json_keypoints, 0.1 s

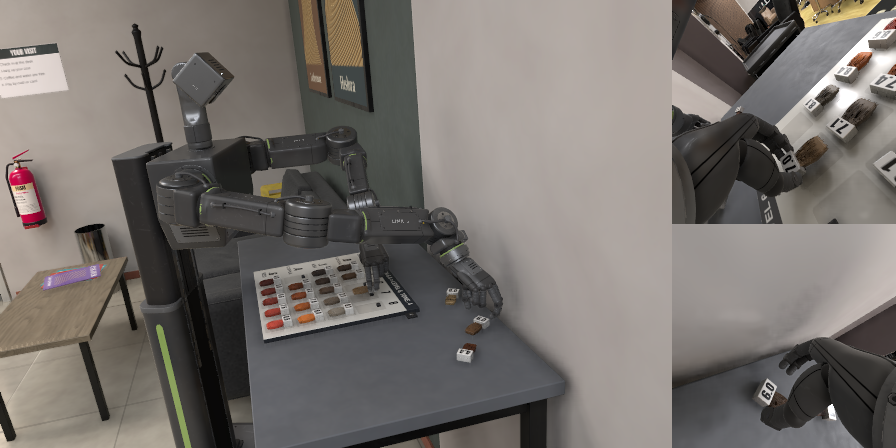R 710 -221 30, 0 0 -100, 77 -64 0, 51, tips 12 7 104, 20 71 105, 5 71 105, -8 34 55, -18 33 50. L 461 -74 31, 0 0 -100, -28 96 0, 23, tips 13 -20 104, 20 -55 105, 5 -55 105, -9 -36 47, -18 -36 43. Base. Camera 604 -1287 602, -16 94 -31, 98 14 -11
{"right": {"points": [710.6, -220.7, 150.2, 682.7, -198.0, 30.3, 737.5, -243.9, 30.1], "thumb": [12.4, 7.0, 104.1], "index": [19.7, 70.9, 104.9], "middle": [5.0, 71.4, 104.8], "ring": [-8.1, 33.5, 55.4], "little": [-17.9, 33.0, 49.8]}, "left": {"points": [460.4, -74.2, 151.2, 455.0, -53.5, 31.2, 466.7, -94.4, 31.2], "thumb": [13.3, -19.7, 104.5], "index": [19.9, -54.9, 105.4], "middle": [4.8, -54.8, 105.0], "ring": [-8.8, -36.3, 46.9], "little": [-18.4, -35.6, 43.1]}, "base": [0.0, 0.0, 0.000]}

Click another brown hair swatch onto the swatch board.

{"right": {"points": [710.7, -219.9, 146.1, 684.3, -198.5, 26.2, 736.0, -241.7, 26.0], "thumb": [12.4, 11.0, 104.1], "index": [19.7, 66.9, 104.9], "middle": [5.0, 69.3, 104.8], "ring": [-8.2, 33.4, 55.4], "little": [-18.0, 33.0, 49.5]}, "left": {"points": [459.8, -74.3, 150.6, 456.2, -60.8, 30.6, 464.0, -87.2, 30.6], "thumb": [14.3, -46.7, 95.5], "index": [17.9, -40.9, 100.4], "middle": [4.8, -42.8, 100.0], "ring": [-8.9, -36.6, 46.8], "little": [-18.1, -35.5, 43.2]}, "base": [0.1, 0.1, 0.000]}
